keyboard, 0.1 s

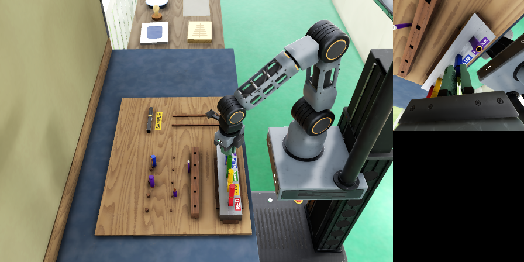R 97 963 811, 0 100 0, 67 0 75, 12. Base. Camera 1088, -1 73 68, 100 1 0

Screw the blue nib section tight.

> e13 x4
